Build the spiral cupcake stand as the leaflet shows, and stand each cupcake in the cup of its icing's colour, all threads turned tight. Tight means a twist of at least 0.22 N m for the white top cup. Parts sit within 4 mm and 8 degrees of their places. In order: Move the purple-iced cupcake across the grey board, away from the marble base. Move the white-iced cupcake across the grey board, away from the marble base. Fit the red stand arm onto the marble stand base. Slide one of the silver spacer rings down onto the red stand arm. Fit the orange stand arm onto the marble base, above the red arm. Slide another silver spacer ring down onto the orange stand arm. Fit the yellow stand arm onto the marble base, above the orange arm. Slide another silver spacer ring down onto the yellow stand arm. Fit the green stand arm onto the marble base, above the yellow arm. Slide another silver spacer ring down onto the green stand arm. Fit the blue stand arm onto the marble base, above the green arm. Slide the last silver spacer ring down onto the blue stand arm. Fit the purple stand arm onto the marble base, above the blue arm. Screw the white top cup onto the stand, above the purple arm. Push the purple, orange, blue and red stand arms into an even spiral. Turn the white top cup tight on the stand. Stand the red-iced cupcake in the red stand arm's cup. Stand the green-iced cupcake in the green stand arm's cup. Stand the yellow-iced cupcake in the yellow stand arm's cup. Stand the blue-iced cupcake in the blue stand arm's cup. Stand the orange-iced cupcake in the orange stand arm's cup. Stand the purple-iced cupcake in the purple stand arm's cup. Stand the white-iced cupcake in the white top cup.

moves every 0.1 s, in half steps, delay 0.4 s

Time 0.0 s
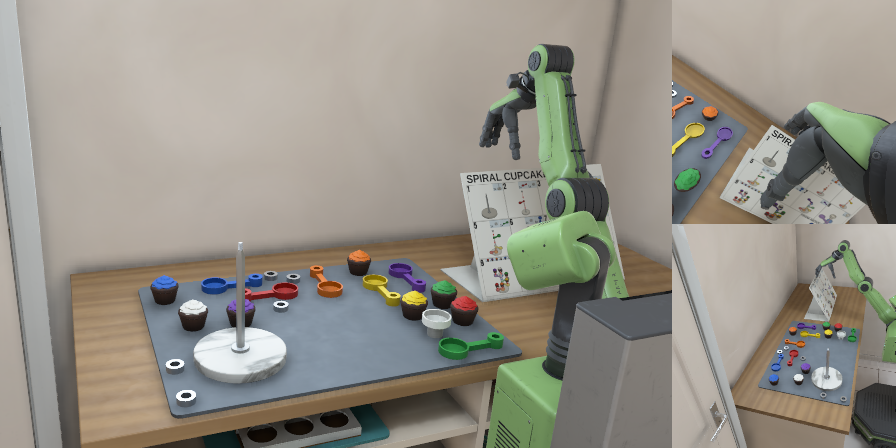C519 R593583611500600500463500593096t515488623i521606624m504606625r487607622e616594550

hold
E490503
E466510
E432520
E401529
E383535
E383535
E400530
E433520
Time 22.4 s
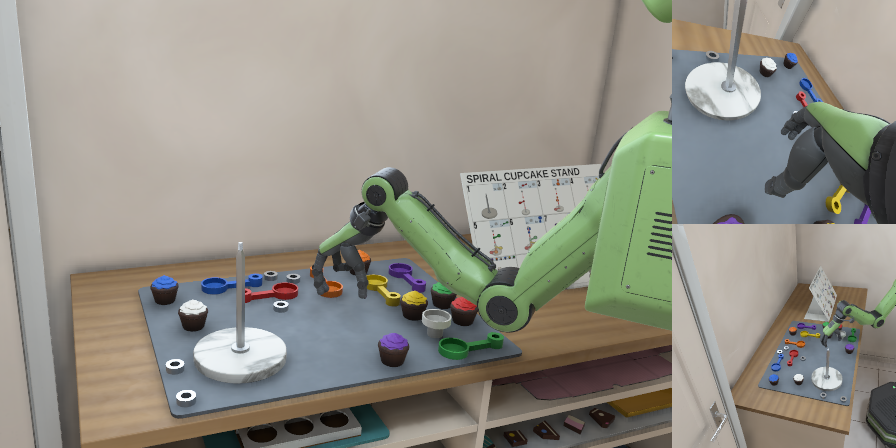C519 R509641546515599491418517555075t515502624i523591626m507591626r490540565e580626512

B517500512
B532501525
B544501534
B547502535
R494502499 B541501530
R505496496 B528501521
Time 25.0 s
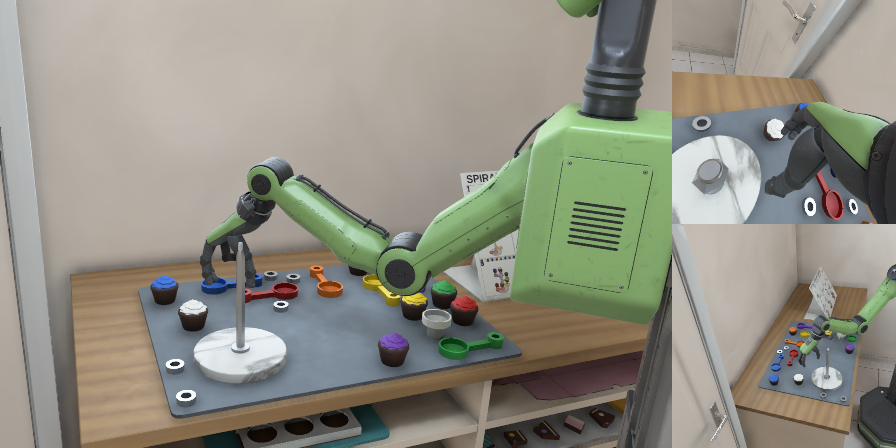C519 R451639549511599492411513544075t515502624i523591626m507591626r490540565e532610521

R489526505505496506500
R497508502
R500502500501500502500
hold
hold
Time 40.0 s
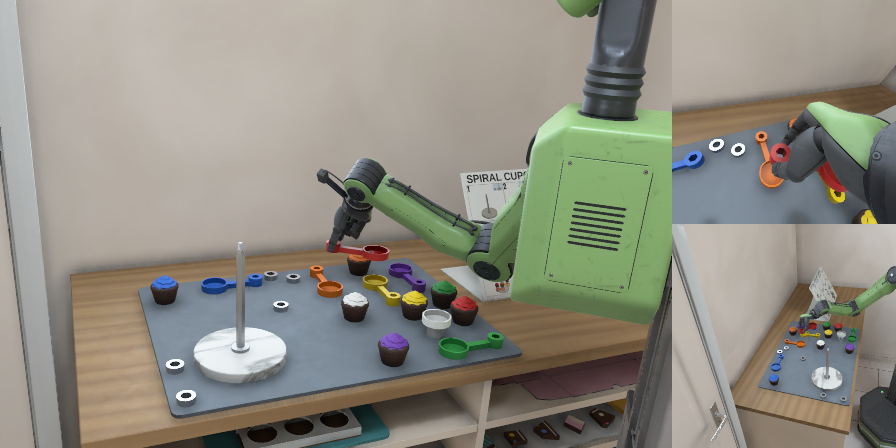C519 R511637599465593511540504592015t515526624i516566625m507544563r490542556e584620552

hold
R503500500499500498500
hold
R500498500
R500490500500500500500e500490500
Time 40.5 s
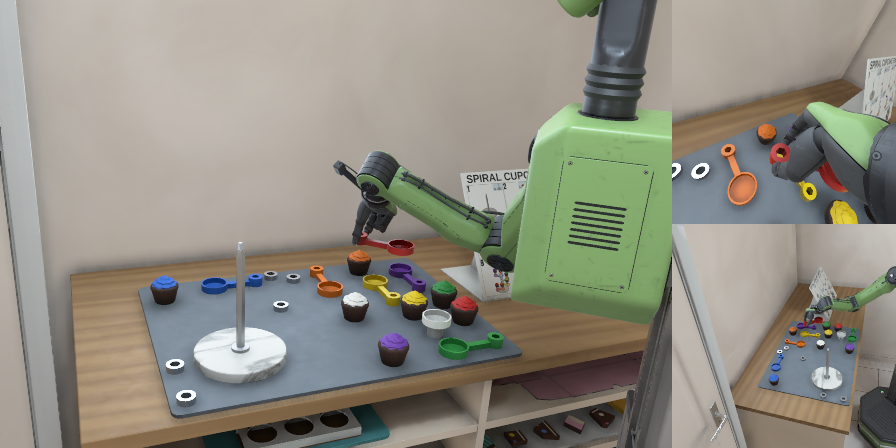C519 R521633600470594518554501584015t515526624i516566625m507544563r490542556e588618555

R499476498e500476500
R499460498e498462501
R500448500e497456502
R500448500e497454502
R500452500e498456501
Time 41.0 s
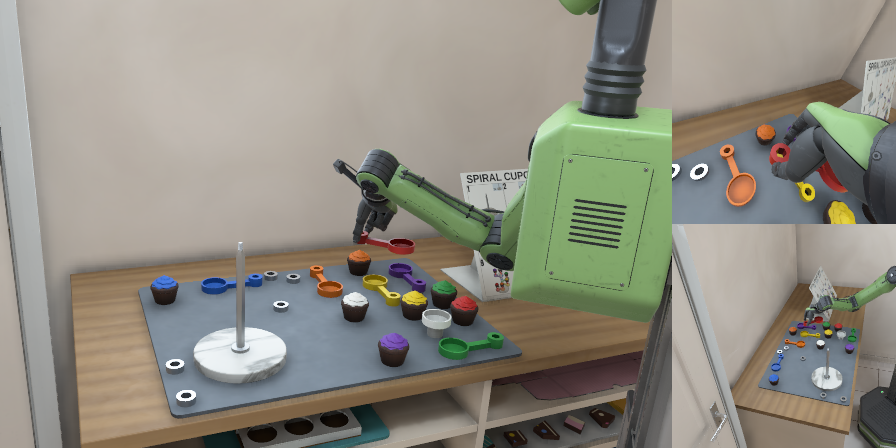C519 R521631600470594518554501584015t515526624i516566625m507544563r490542556e588615555

R502458499e500458500
R502458499e500458500
R500462500e502460499
R500474500e503464498
R500490500
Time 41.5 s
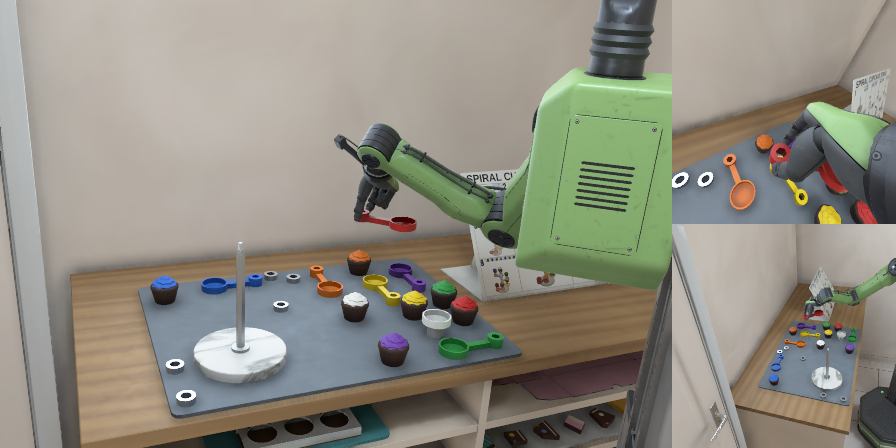C519 R521617600470594518554501584015t515526624i516566625m507544563r490542556e588603555

hold
hold
hold
Rt504523493i503479493m500501499r500501500
hold
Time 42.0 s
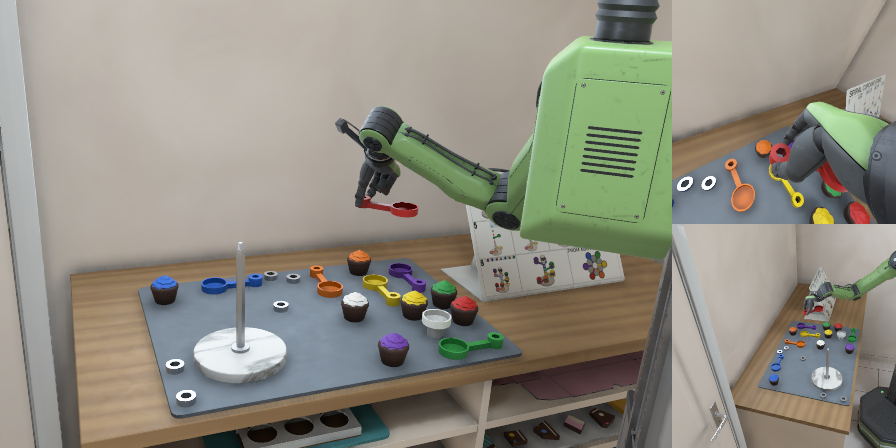C519 R521612600470594518554501584015t515526624i516566625m507544563r490542556e588596555

B498500506
B494500515
B490500528
B486499541
R499498496 B482499552
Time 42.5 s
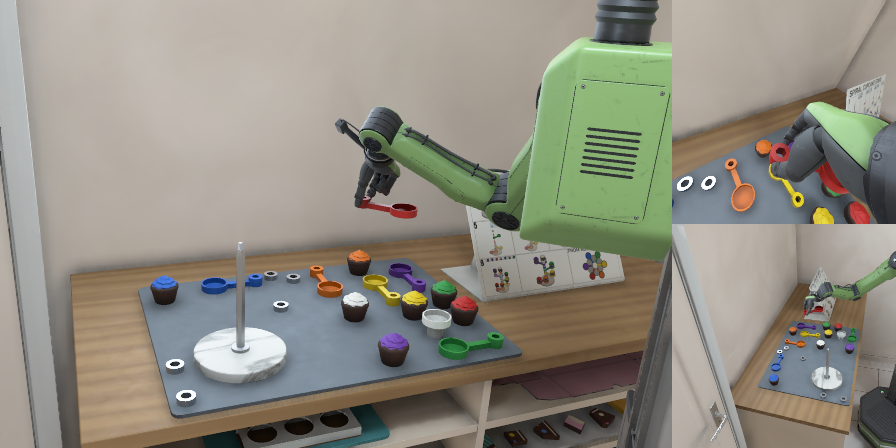C519 R521612600470594518554501584015t516526624i516566625m506545562r490543556e588596555

B479499561
B476498570
R499498498 B474498579
R499498498500500500500 B471497584
B470497588
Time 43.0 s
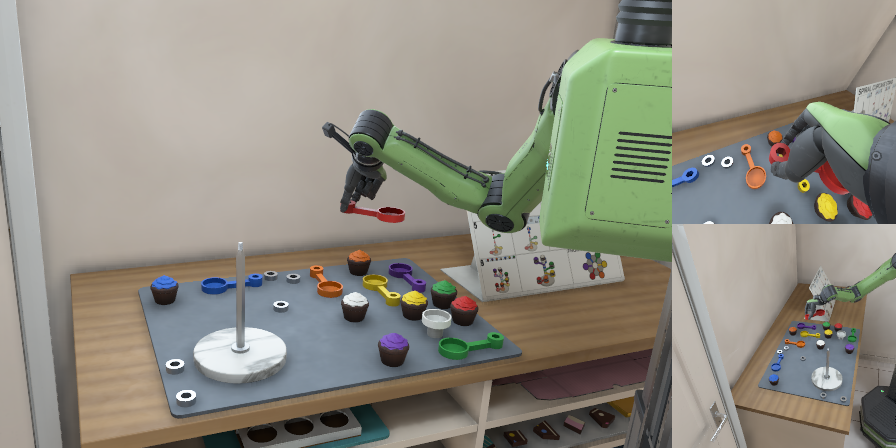C519 R509612587468594513542501591015t516526624i516566625m506545562r490543556e582596551

B469496590
B469496590
B468496588
B469496584
B470496580
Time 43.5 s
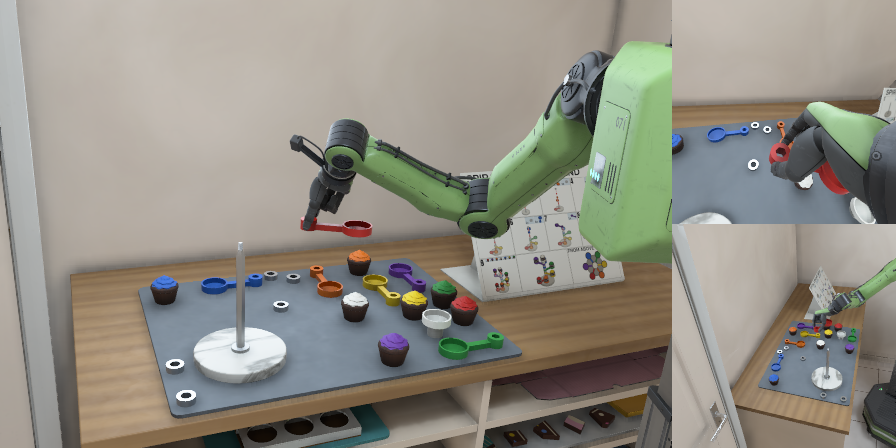C519 R490612554466594504515502599015t516526624i516566625m506545562r490543556e569596540

B472496574
B474496567
Rt502522494i503478493 B477497558
R500500500 B480497548
B484497539
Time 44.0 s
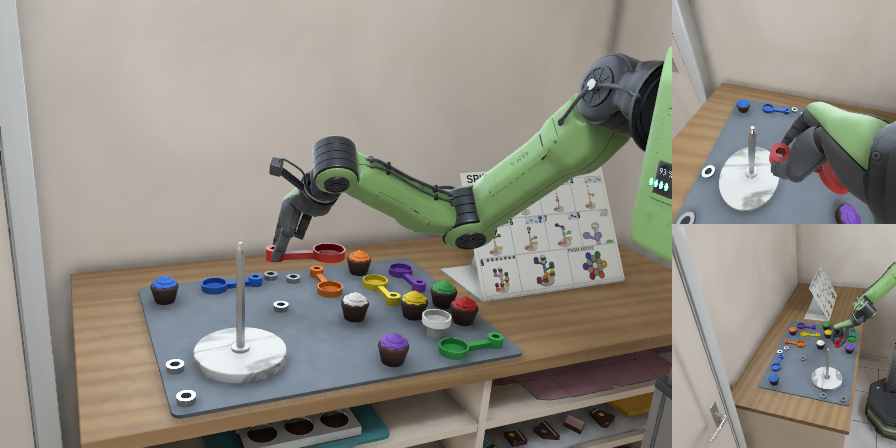C519 R479612514466594493485502599015t516526624i516566625m506545562r490543556e559596524

B488498530
R498500500 B491498519
B495498510
R499500502
hold
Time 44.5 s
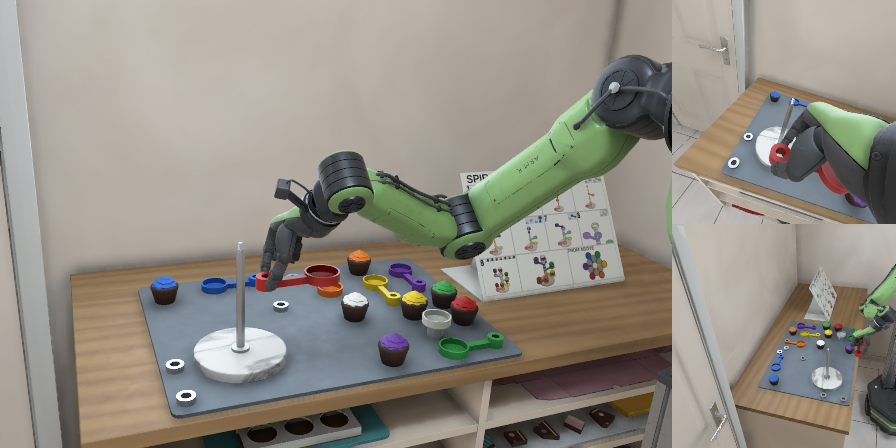C519 R479612490468594487467501595015t516526624i516566626m506545562r490543556e556596514

hold
hold
hold
hold
hold
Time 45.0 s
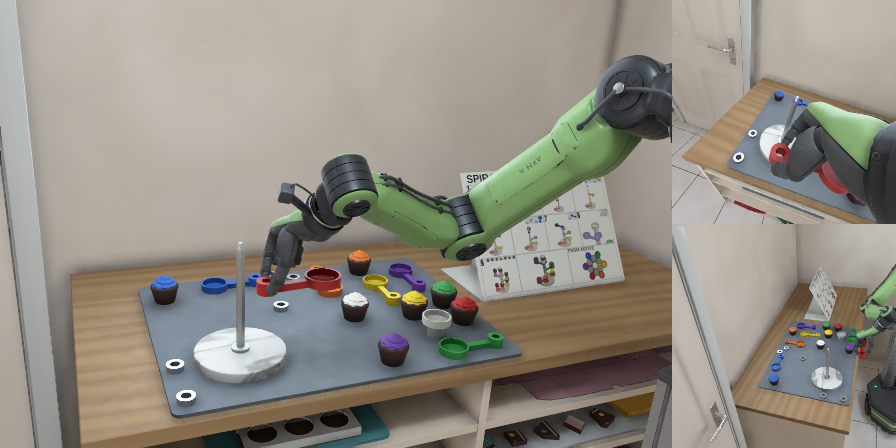C519 R479612488468594487466501594015t516526624i516566626m506545562r490543556e557596514

hold
R492492514501508502500 B500500500
R482482532501518504500
R472472552502526507500
R464468564502530509500
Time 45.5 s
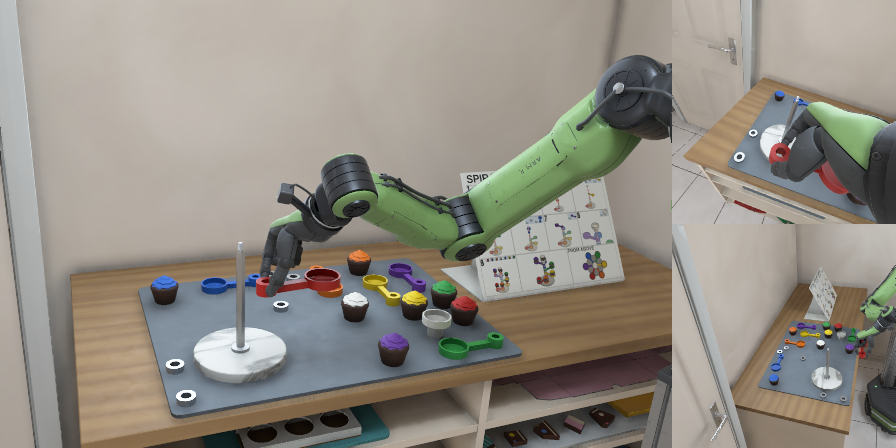C519 R480612488468594487466501594015t516526624i516566626m506545562r490543556e556596514

R464468573502534509500
R467470576502536507500
R471478575501536504500
R476486572499534504500
R482496568499534504500t501522493i503478492
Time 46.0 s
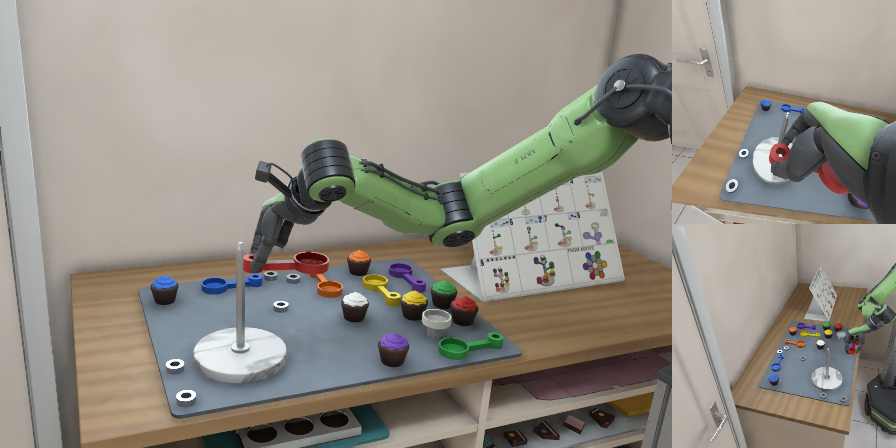C519 R471605502460592497489499599015t516526624i516566626m506545562r490543556e551589517

R488502561498534501500
R495506546498528501500
R499506531498520499500
R500504515
R501500504500502500500
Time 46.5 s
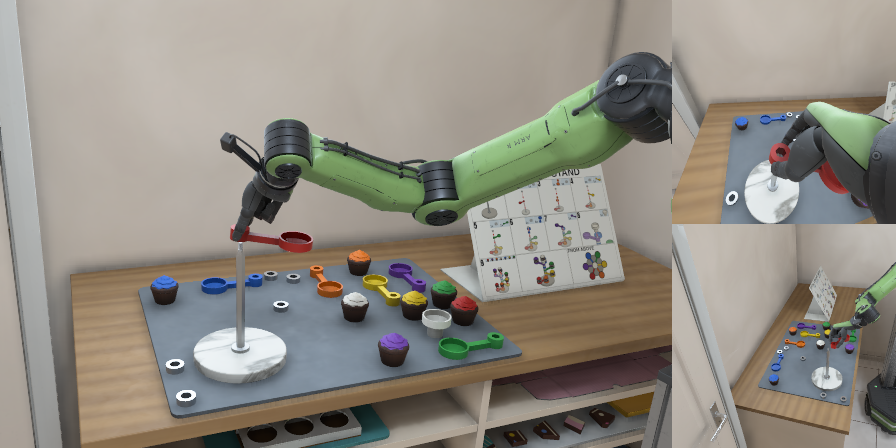C519 R465603522458591509522501598015t516526624i516566626m506545562r490543556e545582518

hold
hold
hold
hold
hold
R503502497
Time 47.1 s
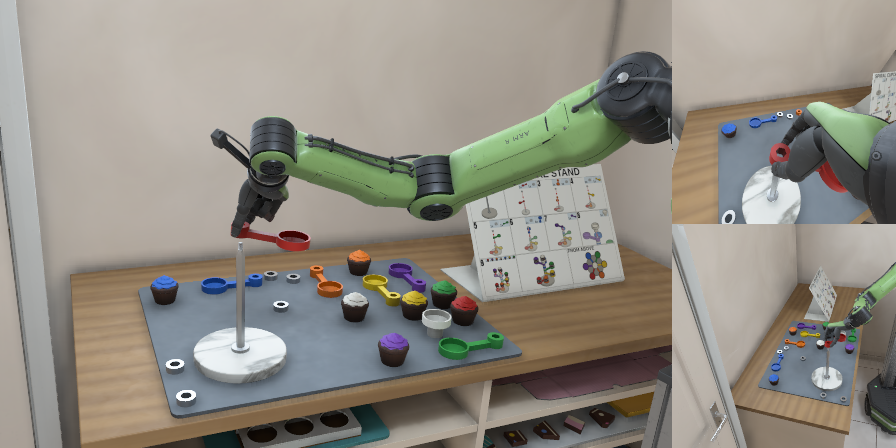C519 R465604526459591511531502595015t515526624i516566626m506545562r490543556e544581518

R503504497500498500500
R503506497
R501508498
hold
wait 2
R502500501
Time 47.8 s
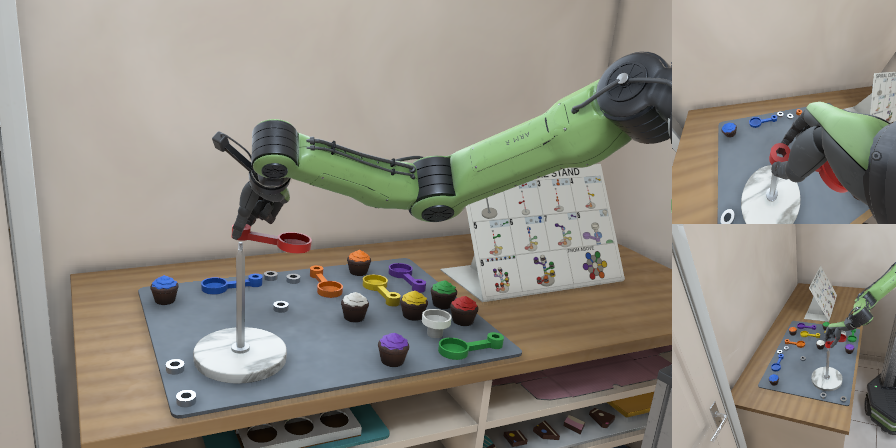C519 R465605525459591511530502595015t515526624i516566626m506545562r490543556e545581518

R502508501e500510500
R500520500e500522500
R500530500e500532500
R500538500e500538500
R501548498e502544499
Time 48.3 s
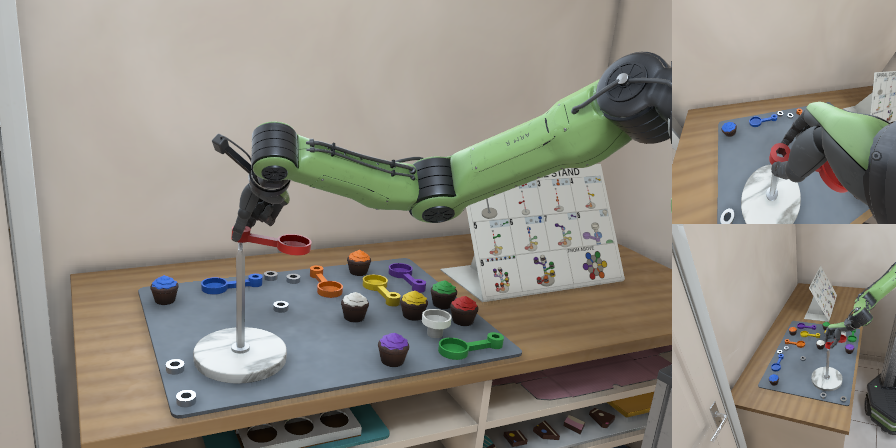C519 R465606526459591511530501595015t515526624i516566626m506545562r490543556e545582518

R501550498e502544499
R500544500e500542500
R500540500e500542500
R502542499e500542500
R502538499e500540500
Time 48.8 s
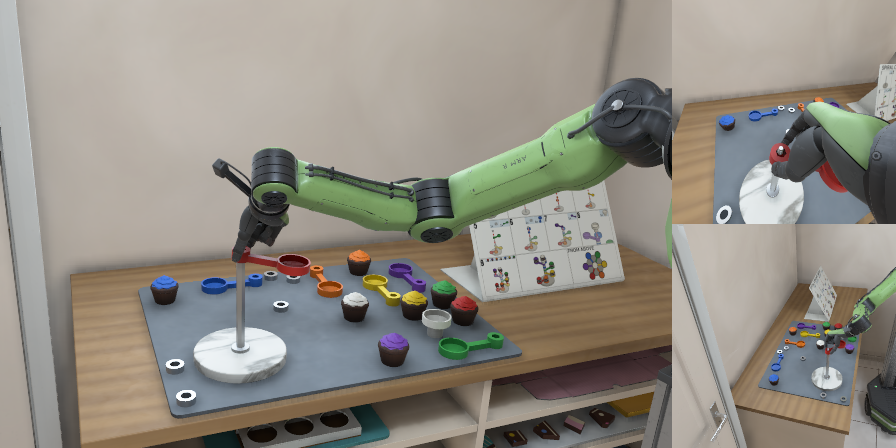C519 R465618525459591511530502595015t515526624i516566626m506545562r490543556e545593518

R501536498e500540500
R500538500e500540500
R500538500e500540500
R500540500e500540500
R500538500e500540500
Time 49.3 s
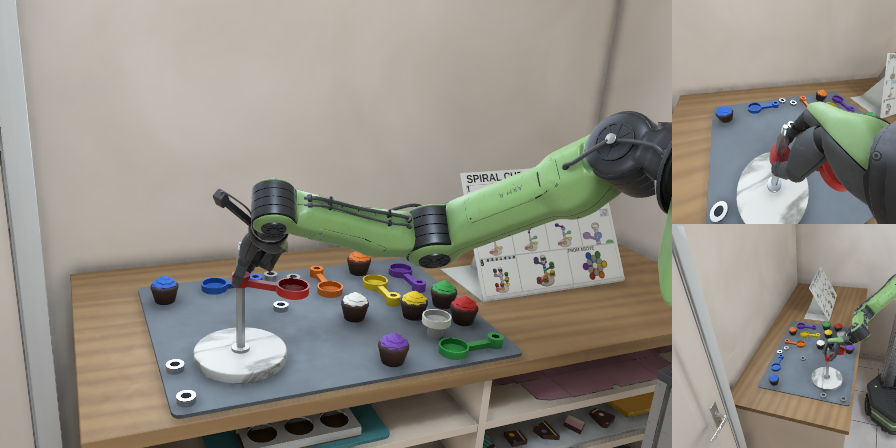C519 R465629525459591511530502595015t515526624i516566625m506545562r490543556e545604518

R501538498e500540500
R501538498e500540500
R500540500e500540500
R500540500e500540500
R502540501e500540500
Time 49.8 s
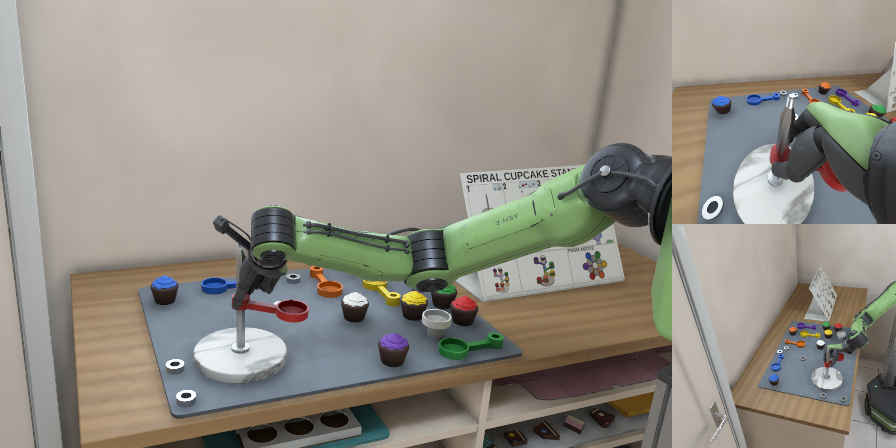C519 R465641525459591511530502595015t515526624i516566625m506545562r490543556e545615518

R502538501e500540500
R500538500e500540500
R501536498e498540499
R501530498t504522493e498538501
R500520500e498528501
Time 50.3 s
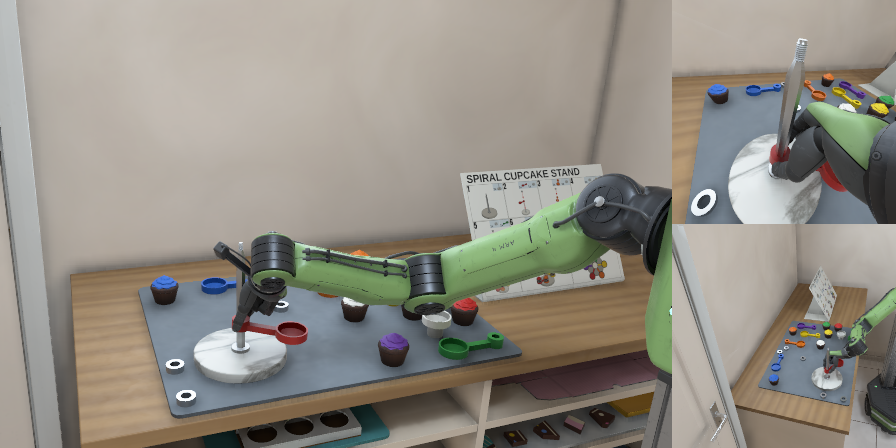C519 R465651526459591511530502595015t515526624i516566625m506545562r490543556e545626518

R500508500
hold
hold
hold
Rt502520494i502480493
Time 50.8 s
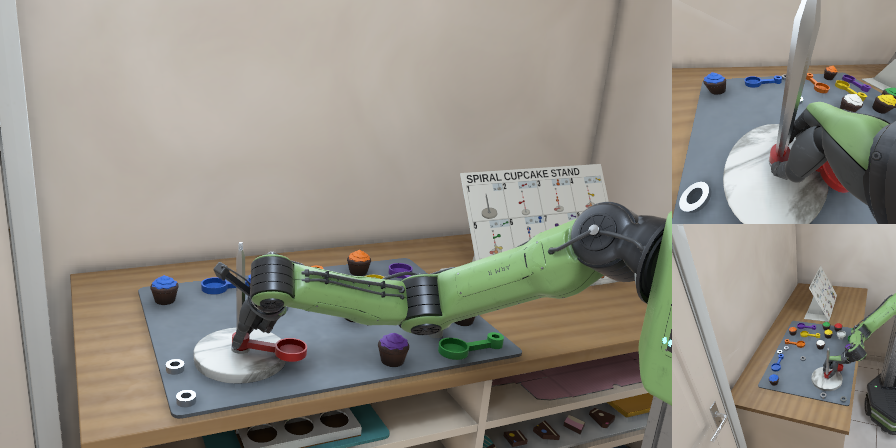C519 R465658526459591511530502595015t516526624i516566625m506545562r490543556e545634518

Rt501509498i501491498
Rt500499500i501500500
Rt500498500i501502500
Rt500497500i500503500
Rt500497500i500503500
Rt500492500i500510500m500499504r500499503
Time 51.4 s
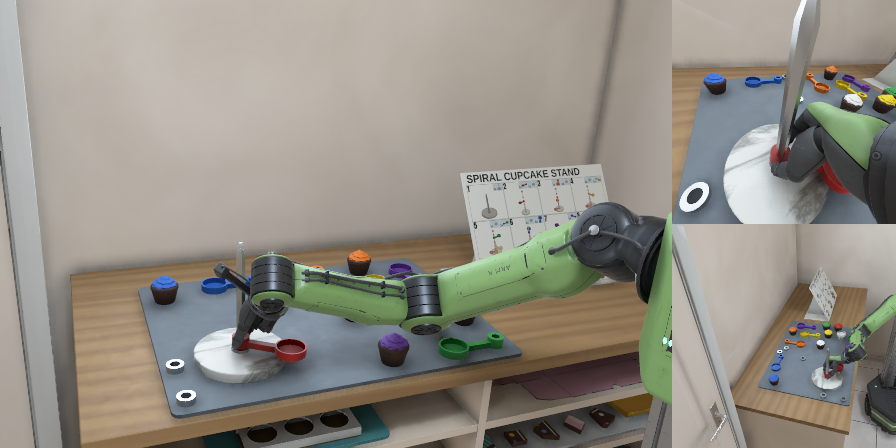C519 R465658526459591511530502595017t516525624i515567626m507545562r490543556e545634518

Rt500491500i500511500m500499506r500498506
Rr500497507
Rm500500506r500498506
Rm500500506r500499504
Rm500499505r500500503
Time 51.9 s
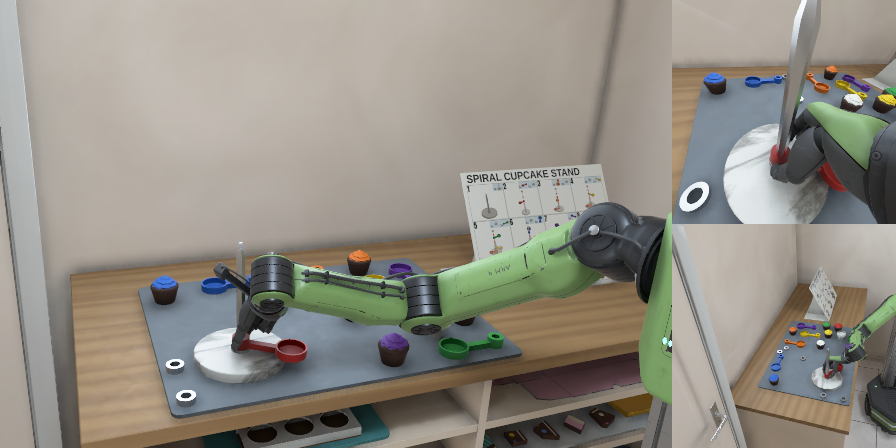C519 R465658525459591511530502595026t515519624i516574626m507545564r490542557e545634518

hold
R504494499504496501500
R509486498508490502500m500500501
R515480500512486503500
R517480499515482505500
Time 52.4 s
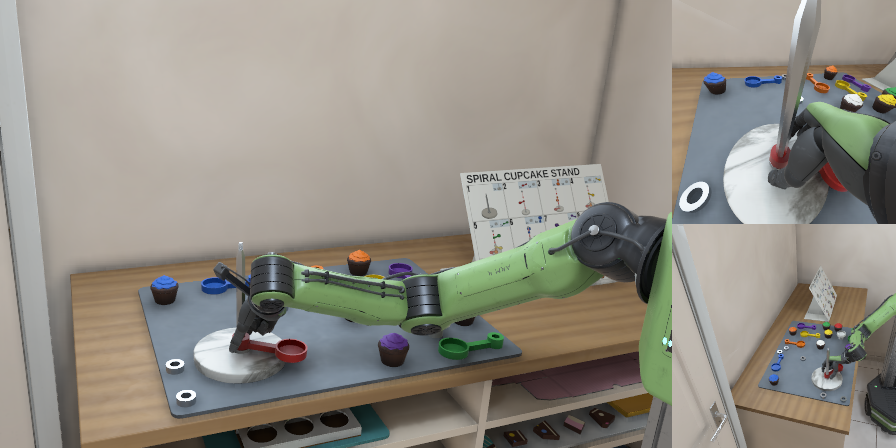C519 R465658525459591511530502595034t515513624i515580626m507544573r490540565e545634518

R521478500518480503500
R525476499520478504500
R528478504522478502500
R531482509525480499500
R527486521523486499500
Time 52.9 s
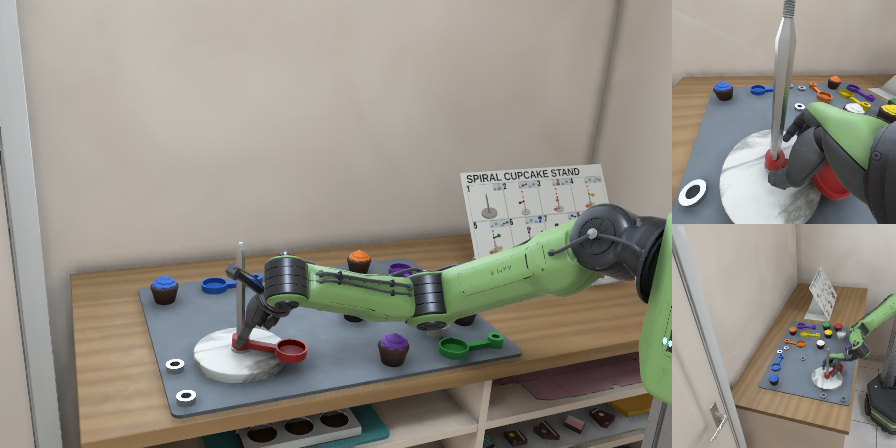C519 R468653525455588515518493598034t515513624i515580626m507543574r490540566e550633526

R519490533521496498500
R510494549517508499500
R505498562512518502500
R499502552505520504500
R498504529496518505500
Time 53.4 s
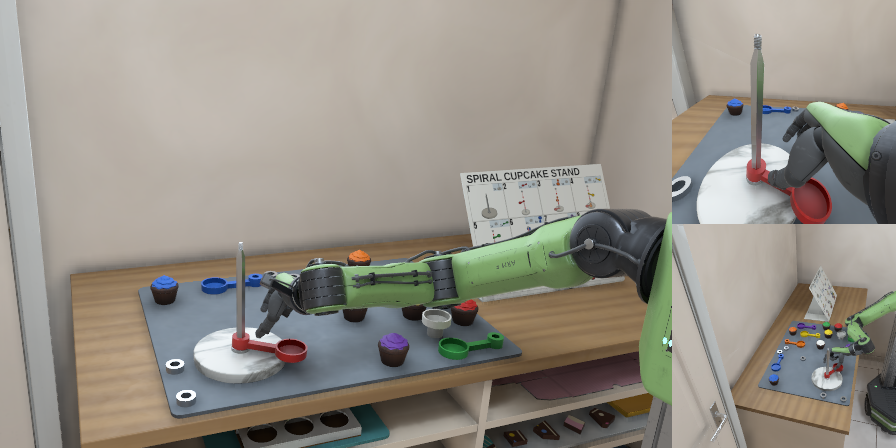C519 R475648529451583526502472596034t515513624i515580626m506543574r490540566e556627538

R499504510
R499502502499504502500
hold
hold
hold
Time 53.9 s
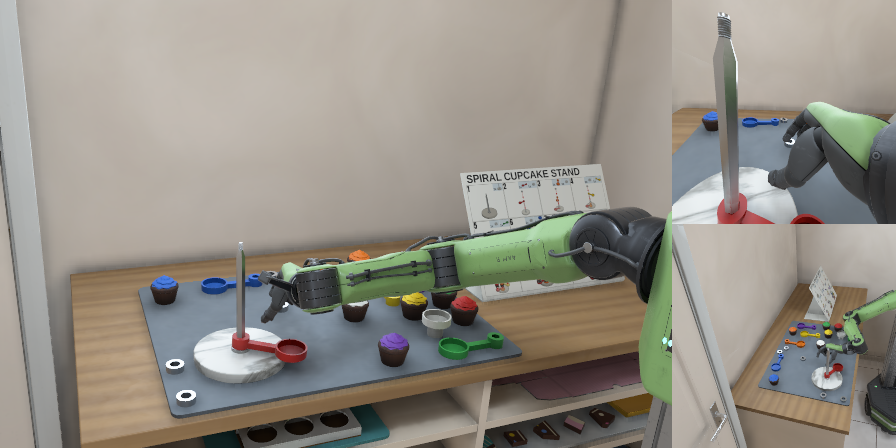C519 R476648541454581536516467593034t515513624i515580626m506543574r490540566e556625539

B495500493
B485500478
R503498503 B477501464
B476501462
R503498503 B485500476
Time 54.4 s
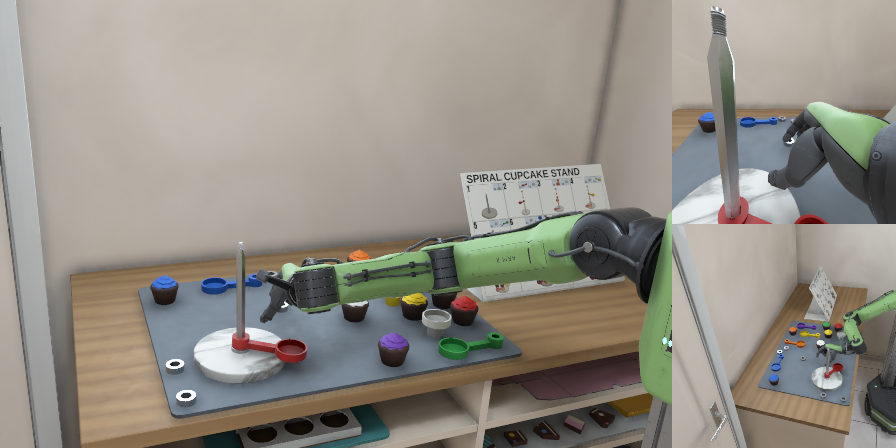C519 R476648542454581537517467593034t515513624i515580626m506543574r490540566e557625540

hold
R490502490
hold
hold
R506498503
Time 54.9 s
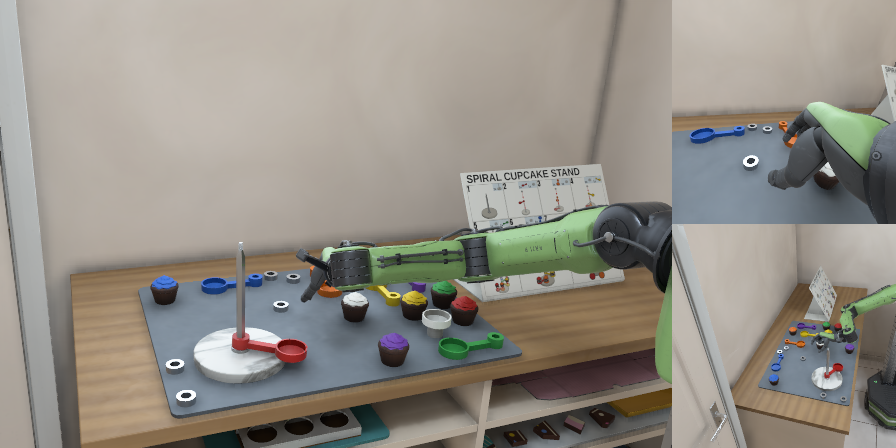C519 R494648563457581541526468591034t516513624i515580626m506543574r490540566e573625553

hold
hold
hold
hold
R500500502
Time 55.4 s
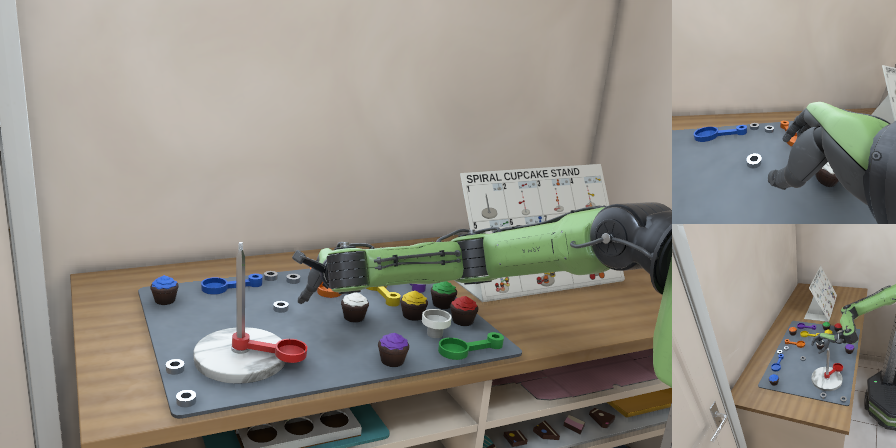C519 R493648562457581541525468591034t516513624i515580626m506543574r490540566e573625552

R493504507496506501500
R483510513489512502500
R475516522483518503500
R470518529481522502500
R469520533479524502500
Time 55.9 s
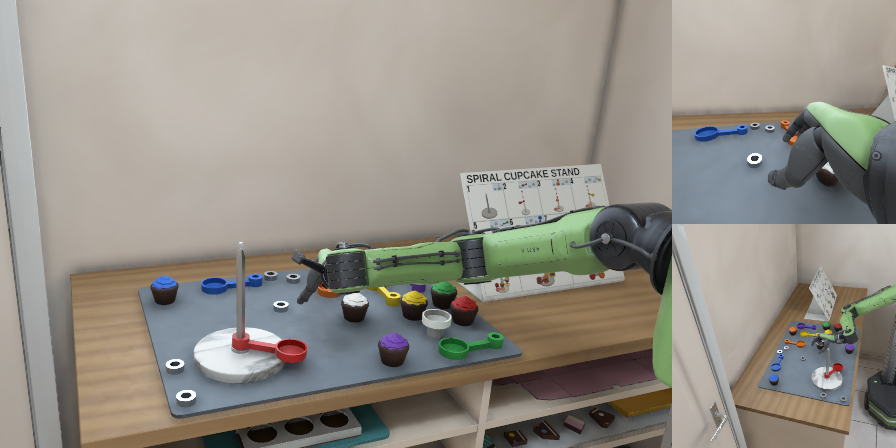C519 R492649563458581540527469591034t516513624i515580626m506543574r490540566e572625551

R469520535477524504500
R468522537477522504500
R473520535477520502500
R480516529483514503500
R486510520489510504500
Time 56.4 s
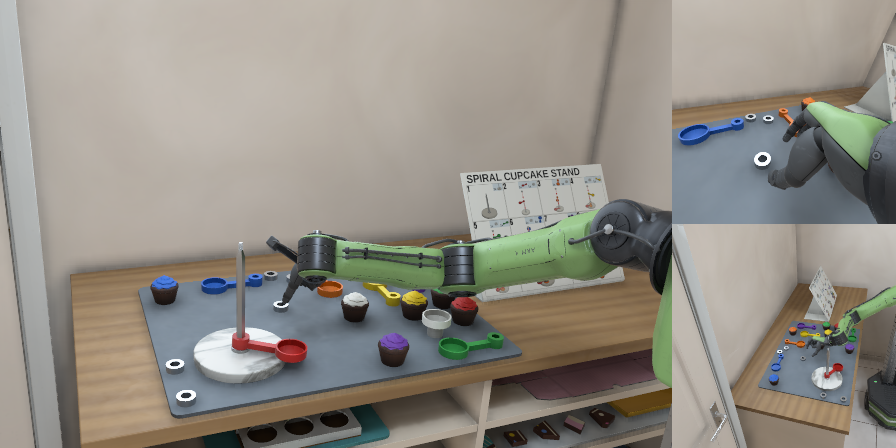C519 R485654570463587532546487588034t516513624i515580626m506543574r490540566e563628542

R494506509493504503500
hold
R500500500500500500500
hold
hold
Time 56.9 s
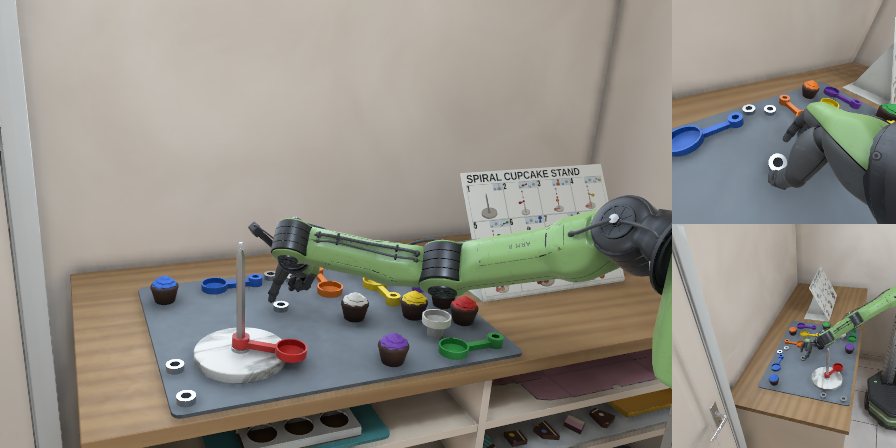C519 R480658576465591524556500583034t516513624i515580626m506543574r490540566e555624536

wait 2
R500516500t500505500i500495500
R500532502500498500500
R500534502i500495500
R502526502500498500500t499504500i499495500
R502514498t499504500i499494500
R500506498i500494500
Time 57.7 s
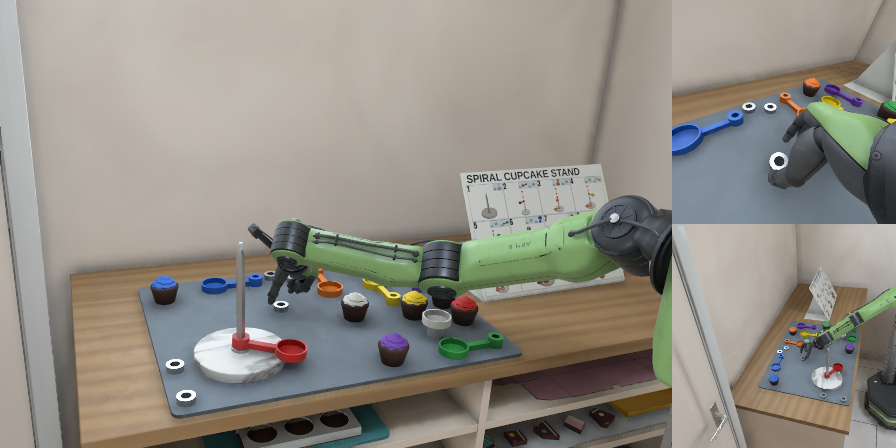C519 R479662577465591523556500583029t516516624i515577626m506543574r490540566e556625536

Rt500504500i500493500
Rt500504500i500493500
Rt500504500i500493500
Rt500504500i501492499
Rt500501500i500495499
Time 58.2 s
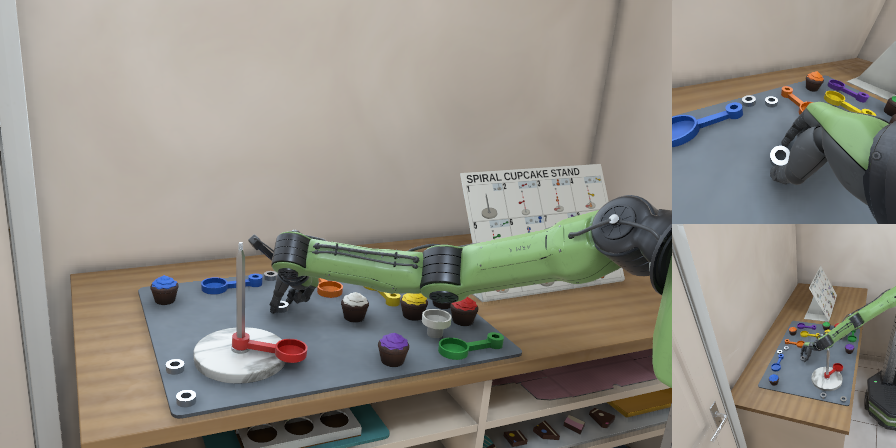C519 R480665577465591523555500584021t515521624i515570626m507543574r490540566e556626535

Rt500506499i501491498m500500499r500500499
Rt501512497i502487496m500500497r500500497
R498494500t501516496i502483495e500492500
R500480500m500500497r500500497e500478500
R500462500t501510498i502489497m500500497r500500497e502464500
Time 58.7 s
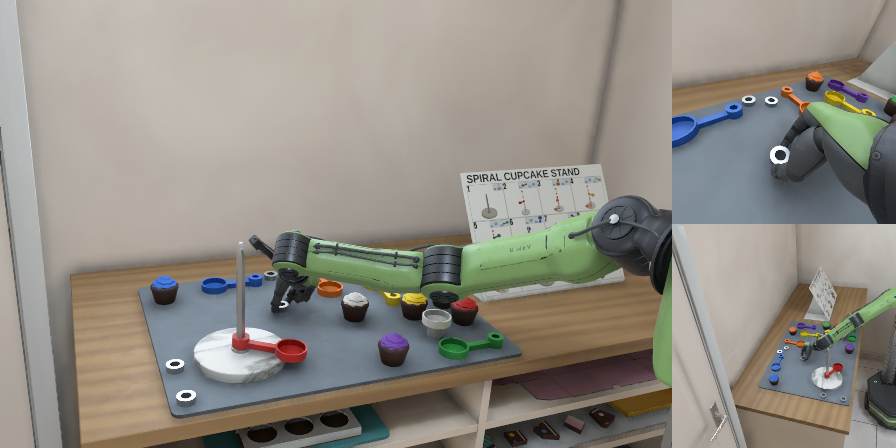C519 R480665577465591523555500583017t515523625i515566626m507543574r490540566e556626535

R502450498t500506499i501493498m500500497e500458502
R500446498m500500497r500500497e500456502
R500454500m500500497e500458502
R500458500t500508498m500500497r500501498e500460500
R500462500e502462500
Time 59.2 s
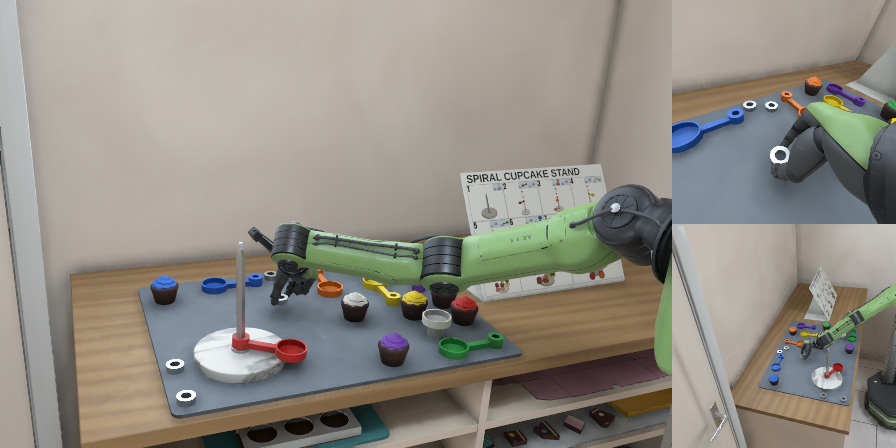C519 R480658577465591523555500583016t515524624i515565626m507544570r490540561e556619535

R500462500e502462500
R502462500e502462500
R502462498e502462500
R500470498e502464498
R500486500e502478498
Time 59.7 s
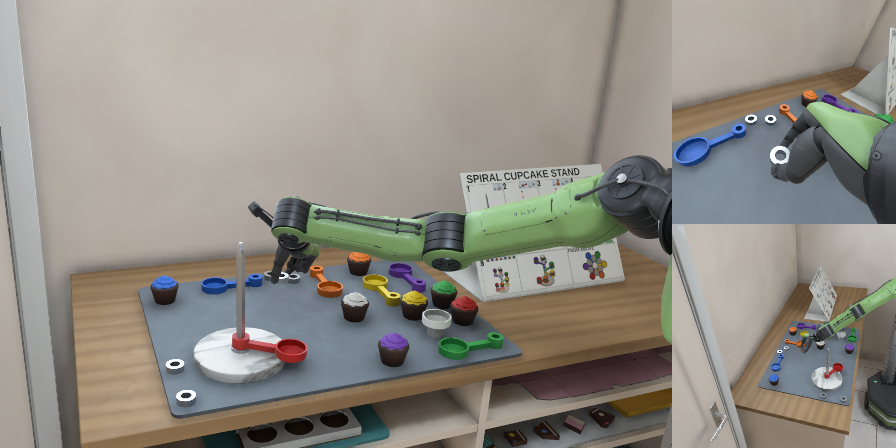C519 R479646577465591523555500584016t515523624i515565626m507544566r490541559e556608535

hold
hold
R500498500
hold
R500496498
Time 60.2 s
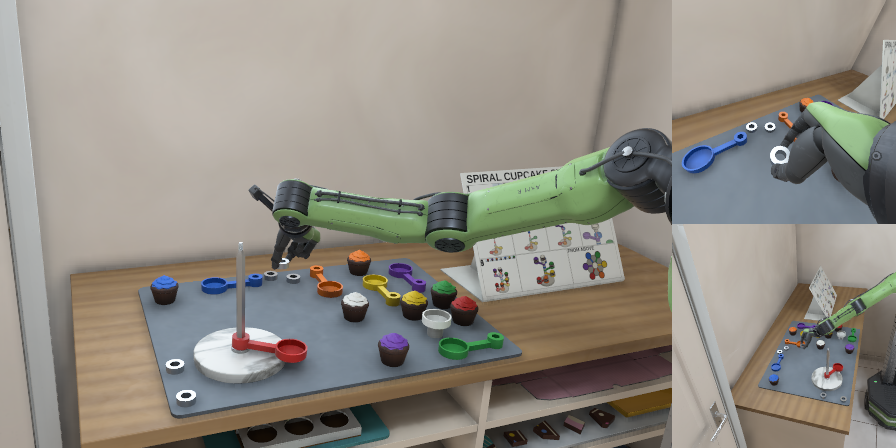C519 R480641577465591523555500584016t515523624i515565626m507544566r490541559e556601535

R493484484500492498500
R484468468500484498500
R477448451500478498500
R473430440498474500500
R470422435498472502500
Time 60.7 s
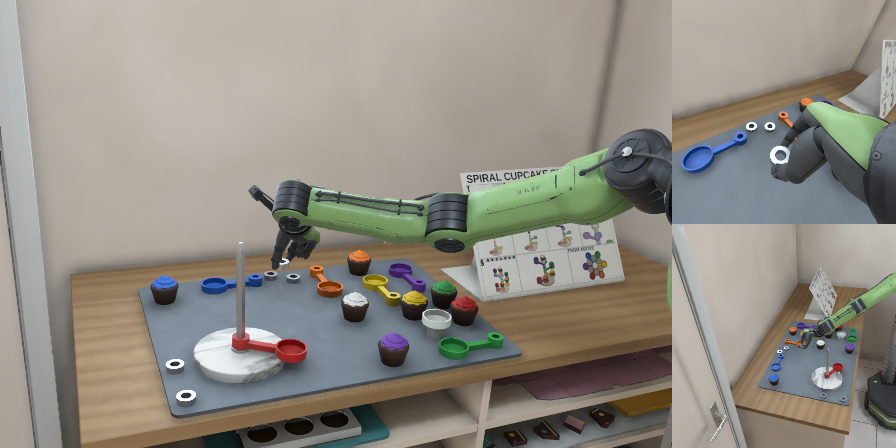C519 R479639576465591522553500585016t515523624i515565626m507544566r490541559e556601535

R472420435500470502500
R475420432500468502500
R477424430499468504500m500501499r500501499
R478430424499468504500
R481438421499464504500
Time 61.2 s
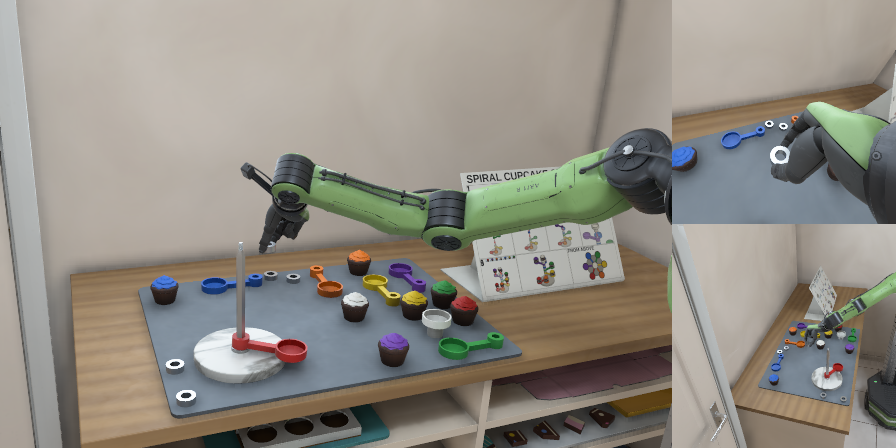C519 R471619558460591512528500596016t515523624i515565626m507544566r490541559e554599534

R484458417502464500500
R486478418502464500500
R488494428500470498500
R490504445500478498500
R494506466500486498500
